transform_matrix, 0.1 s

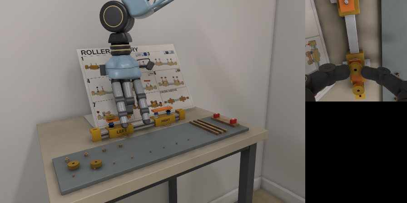R 823 -371 69, 0 1 -100, -50 87 1, 17, tips 0 -22 158, 30 113 166, 0 18 160, -30 114 166. Camera 618 261 272, 18 -95 -26, -98 -17 -5
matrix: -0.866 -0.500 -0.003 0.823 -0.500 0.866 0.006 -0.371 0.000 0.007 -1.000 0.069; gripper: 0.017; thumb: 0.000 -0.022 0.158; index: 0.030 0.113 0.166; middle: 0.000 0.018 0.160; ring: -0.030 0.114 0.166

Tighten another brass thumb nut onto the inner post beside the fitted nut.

matrix: -0.990 -0.143 -0.002 0.823 -0.143 0.990 0.007 -0.371 0.000 0.008 -1.000 0.069; gripper: 0.002; thumb: 0.000 -0.017 0.156; index: 0.030 0.105 0.171; middle: 0.000 0.011 0.157; ring: -0.030 0.107 0.171
